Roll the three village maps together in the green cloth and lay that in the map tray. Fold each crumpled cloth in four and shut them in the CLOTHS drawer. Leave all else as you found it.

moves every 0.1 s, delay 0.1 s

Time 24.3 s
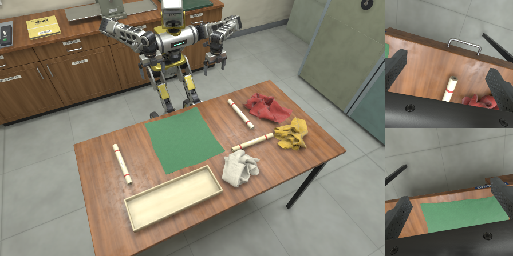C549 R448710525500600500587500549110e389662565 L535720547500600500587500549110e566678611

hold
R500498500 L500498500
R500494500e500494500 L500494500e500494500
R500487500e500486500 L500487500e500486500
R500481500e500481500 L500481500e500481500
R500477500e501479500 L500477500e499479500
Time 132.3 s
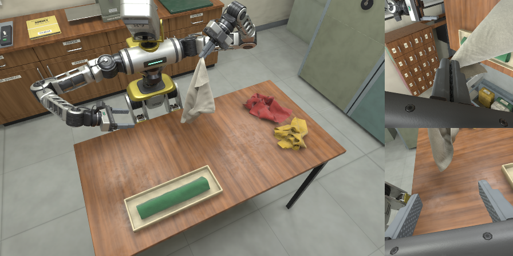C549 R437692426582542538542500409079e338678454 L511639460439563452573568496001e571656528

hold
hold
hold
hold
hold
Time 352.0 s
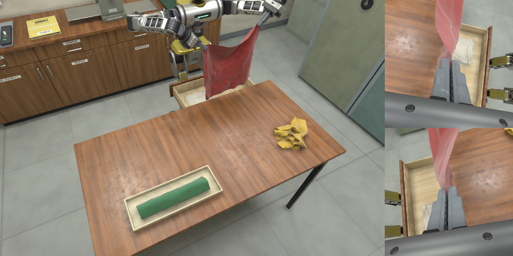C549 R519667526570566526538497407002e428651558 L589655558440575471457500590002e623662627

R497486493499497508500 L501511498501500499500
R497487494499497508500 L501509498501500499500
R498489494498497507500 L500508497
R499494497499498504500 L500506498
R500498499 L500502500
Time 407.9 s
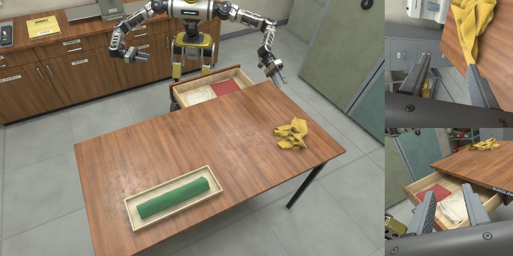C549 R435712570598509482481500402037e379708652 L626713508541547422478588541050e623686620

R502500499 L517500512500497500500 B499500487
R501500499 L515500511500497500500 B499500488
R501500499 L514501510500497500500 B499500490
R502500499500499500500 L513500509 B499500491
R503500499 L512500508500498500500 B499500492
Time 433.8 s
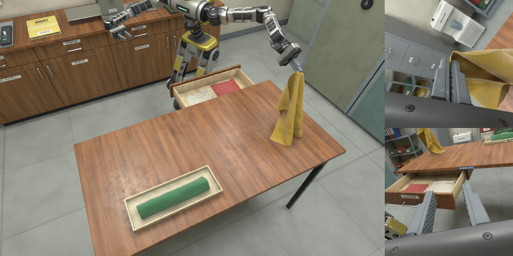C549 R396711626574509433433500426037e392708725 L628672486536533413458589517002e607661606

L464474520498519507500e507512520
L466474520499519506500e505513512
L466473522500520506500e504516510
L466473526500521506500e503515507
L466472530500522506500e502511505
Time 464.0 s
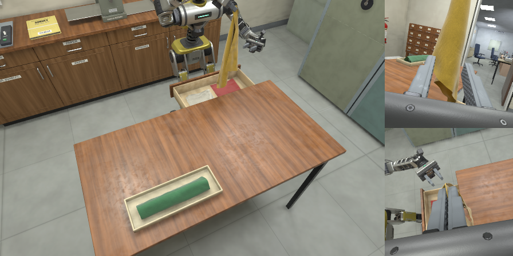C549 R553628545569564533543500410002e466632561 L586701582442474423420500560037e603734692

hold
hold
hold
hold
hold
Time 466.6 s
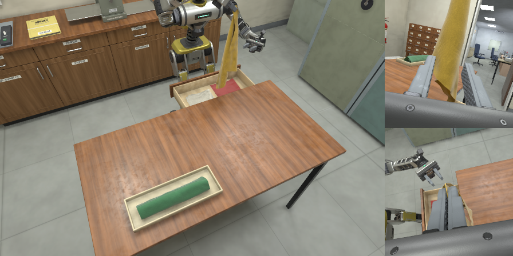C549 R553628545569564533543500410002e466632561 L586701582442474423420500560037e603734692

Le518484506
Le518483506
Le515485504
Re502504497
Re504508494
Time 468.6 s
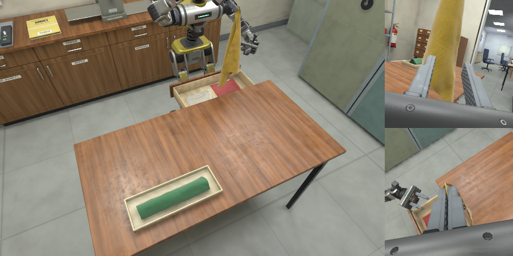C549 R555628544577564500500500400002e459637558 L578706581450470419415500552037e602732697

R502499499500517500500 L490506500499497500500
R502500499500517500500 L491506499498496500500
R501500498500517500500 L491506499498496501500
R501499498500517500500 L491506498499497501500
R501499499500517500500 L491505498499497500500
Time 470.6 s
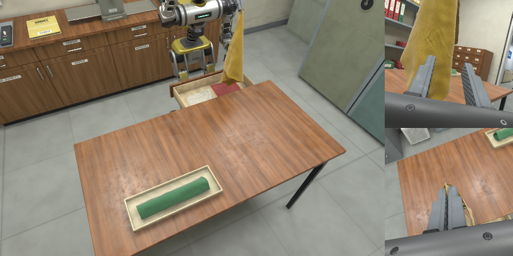C549 R560627540520564426403500474002e479615582 L561719572474460412404501529037e567746692

R502500499500514500500 L495505495499497501500
R501500499500513500500 L495505495499497501500
R501500499500511500500 L496504496
R501500500500509500500 L496503496500498500500
R501500500500508500500 L497502497
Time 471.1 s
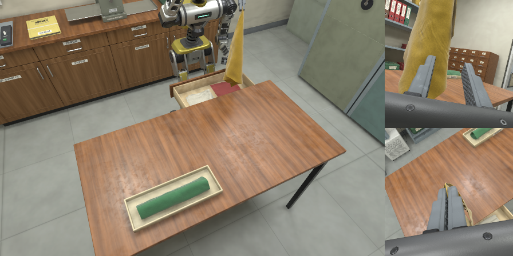C549 R560626539502564423400500498002e491616588 L558722570478458412403500524037e558747689

R501500499500505500500 L498502498500499500500
hold
R500500500
hold
hold
hold
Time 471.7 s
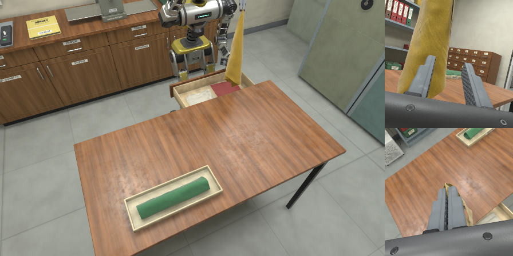C549 R561626539497564423400500504002e495617590 L558722569480458412403500522037e556747689

hold
hold
hold
hold
hold
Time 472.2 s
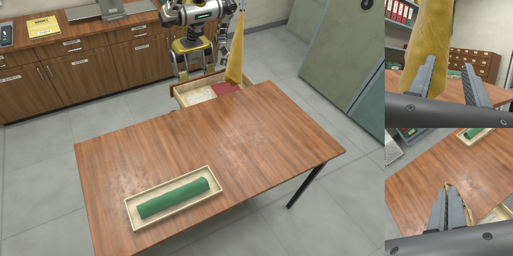C549 R561626539497564423400500504002e495617590 L558722569480458412403500522037e556747689

hold
hold
hold
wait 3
L492499493501501500500e507502496
L483497485502501500500e514504490
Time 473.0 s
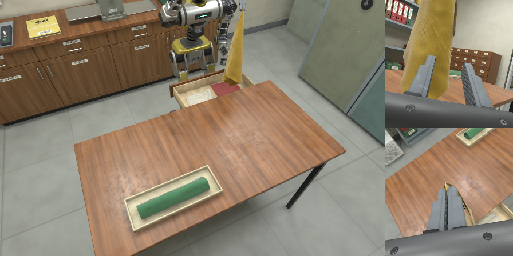C549 R561626539497564423400500504002e495617590 L557722569480458411403500522037e556747689

L478496480503502499500e517504484
L477497480504502499500e517504482
L485498487e514502488
Le510501495
L499500500500500500503
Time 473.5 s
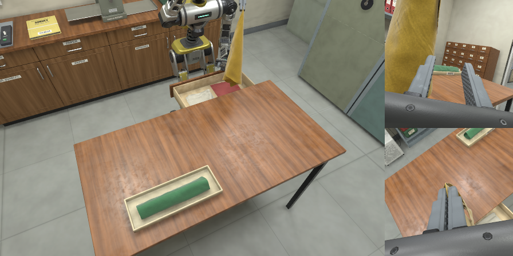C549 R561626539497564423400500504002e495617590 L548720560477463410403500525037e564749681

L493498493501501500500
L485495483
L485492477501501499500e504502474
L488490476e506501472
L493490478
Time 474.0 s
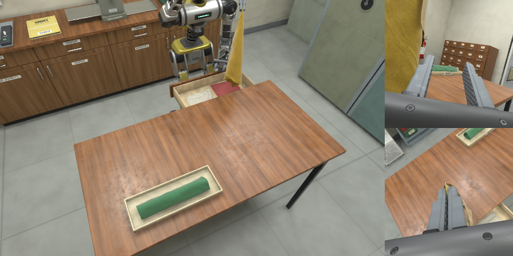C549 R561626539497564423400500504002e495617590 L542718552476464410403501526040e565750674

L497491480
L502494485
L506498490
L509499494
L511499497
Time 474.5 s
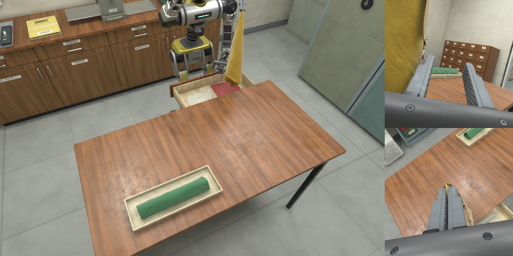C549 R561626539497564423400500504002e495617590 L543715544476464410403500526040e568749663

L511499498
L511500498
L509500499
L507499499
L504499500
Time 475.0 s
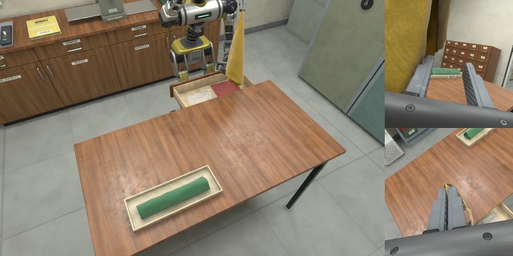C549 R561626539497564423400500504002e495617590 L548714543475464410403500526040e572749662

L502500500
hold
hold
hold
hold
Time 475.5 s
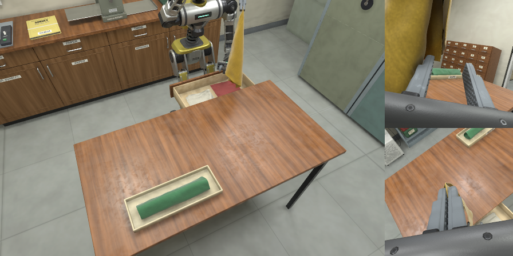C549 R561626539497564423400500504002e495617590 L549714542476464410403500526040e573749662

hold
hold
hold
hold
hold
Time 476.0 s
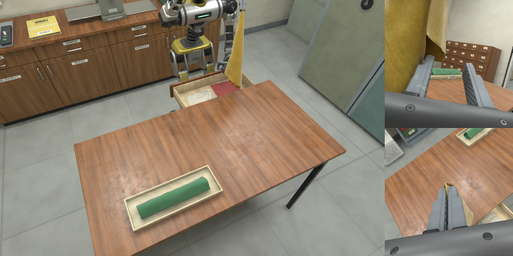C549 R561626539497564423400500504002e495617590 L549714542476464410403500526040e573749662

hold
hold
hold
hold
hold
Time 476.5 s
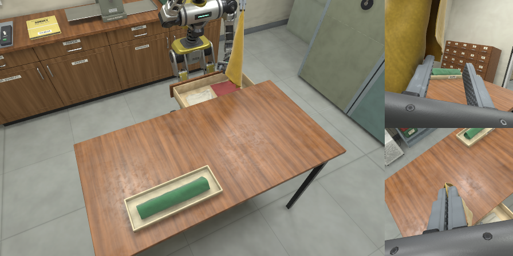C549 R561626539497564423400500504002e495617590 L549714542476464410403500526040e573749662

hold
hold
hold
hold
hold
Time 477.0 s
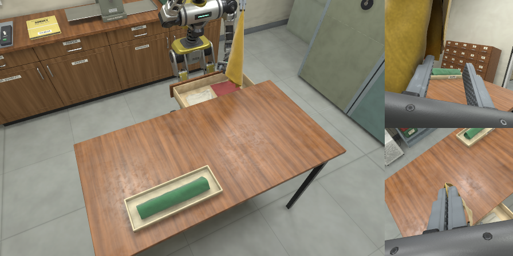C549 R561626539497564423400500504002e495617590 L549714542476464410403500526040e573749662

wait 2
L501498500
L502494501
L502492502
L503491502
L503488503
L503486504
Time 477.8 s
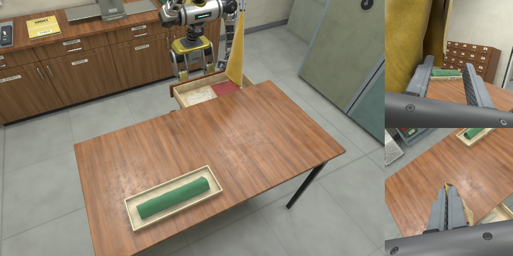C549 R561626539497564423400500504002e495617590 L550711543476464410403500526040e576748662

L502486505
L501488505
L501493503
hold
hold
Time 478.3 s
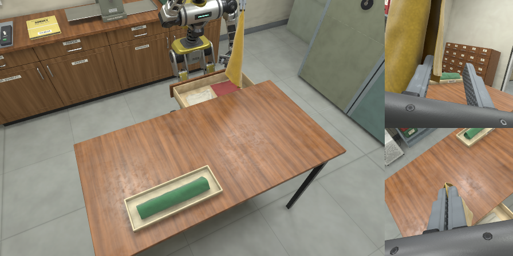C549 R561626539497564423400500504002e495617590 L551705545476464410403500526040e582747661

hold
hold
hold
hold
hold
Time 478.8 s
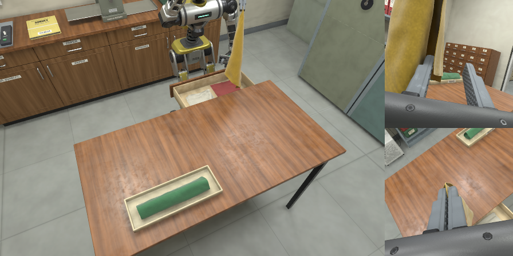C549 R561626539497564423400500504002e495617590 L551705545476464410403500526040e582747661

hold
hold
hold
hold
hold
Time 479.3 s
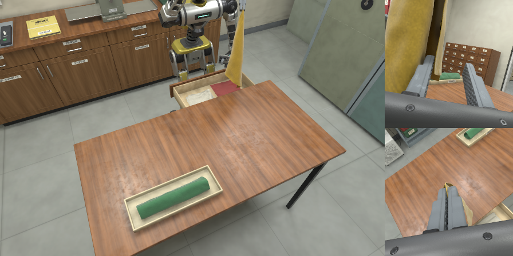C549 R561626539497564423400500504002e495617590 L551705545476464410403500526040e582747661

hold
hold
hold
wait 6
L501500500500500500486
L502499499500500500473
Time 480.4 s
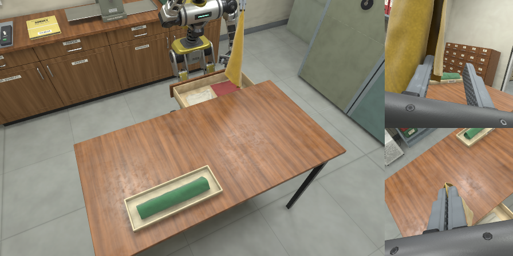C549 R561626539497564423400500504002e495617590 L551705545476464410403500526040e582747661

L503499499
L504500500500500500486
L504500500
L503500500
hold
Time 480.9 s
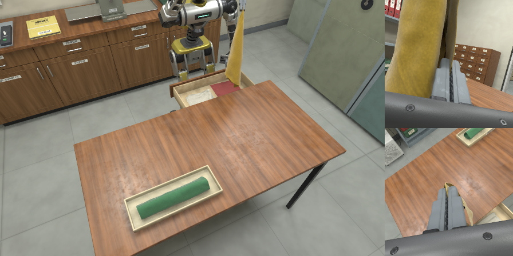C549 R561626539497564423400500504002e495617590 L553704545475464410403500526002e583746661

hold
hold
hold
hold
hold
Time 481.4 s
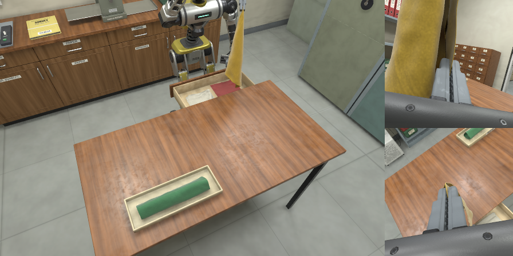C549 R561626539497564423400500504002e495617590 L553705545476464410403500526002e584746661

hold
hold
hold
hold
hold
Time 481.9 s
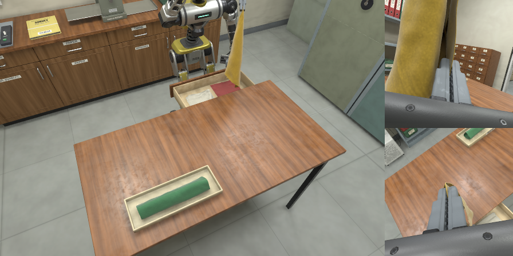C549 R561626539497564423400500504002e495617590 L553705545476464410403500526002e584746661

hold
hold
hold
hold
hold
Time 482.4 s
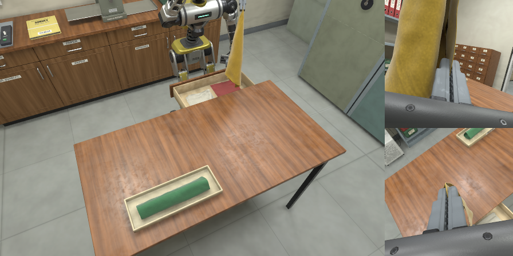C549 R561626539497564423400500504002e495617590 L553705545476464410403500526002e584746661

hold
hold
R499501500498497501500 L500500501
R497502501496493501500 L500499502
R494504501496489499500 L500499503
R493505501496485497500 L500499504501500500500
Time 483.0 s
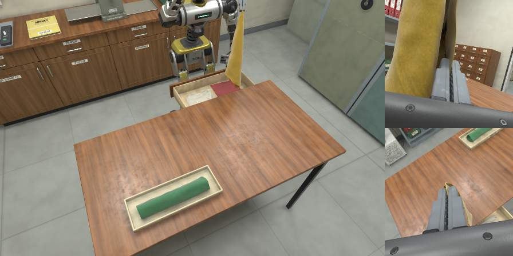C549 R560627539500562421400499499002e492616588 L553704546476464410403500526002e584746661

R493506501498484493500 L500499505
R493506502501485490500 L500498505
R493506502504487488500 L500499505501501499500
R493507502506489487500 L500498505
R494506501508491486500 L501498505501501499500
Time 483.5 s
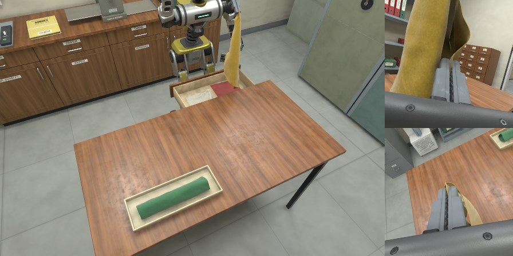C549 R556630540531558424405514472002e469615579 L553704548475466410404501527002e587746663

R495505501509492486500 L501499505501501499500
R495505501510493486500 L501498505501501499500
R495505500510494486500 L501498505502501498500
R495505500511495486500 L501498505502502498500
R495505501512496486500 L502498505502502498500
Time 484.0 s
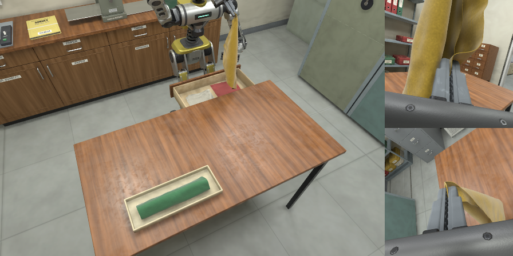C549 R553633541557557441418544464002e453623570 L554703551472469409404502528002e593743665

R496504501512497487500 L502498505502502498500
R497503500513498488500 L502498505502502498500
R497503500514499489500 L502498504503502498500
R497503500515499489500 L503498504503502498500
R498502500515500490500 L502498505503502498500
